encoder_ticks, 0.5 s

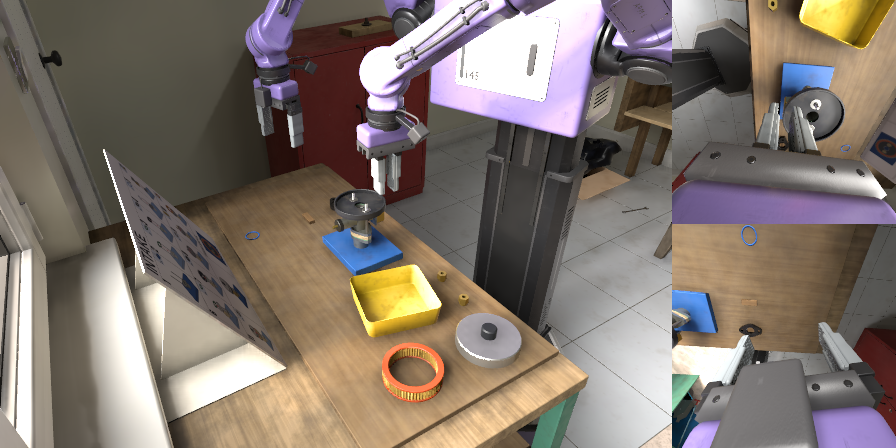R joints 161 10 -15 121 4 -45 0, 415 -354 193, 0 0 -100, 0 -100 0, 94. L joints 128 -3 54 99 114 64 126, 400 -61 162, 0 0 -100, 93 -37 0, 18. Torso joints 760. Base. Camera 1010 465 606, -56 -62 -55, -71 70 -6
3880,2162,1882,3422,2098,1540,2051,94,3506,2012,2659,3174,3341,2774,3485,18,760,0,0,2048

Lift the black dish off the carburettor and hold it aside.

3879,2164,1882,3422,2097,1540,2050,94,3506,1983,2671,3145,3356,2783,3554,18,760,0,0,2048
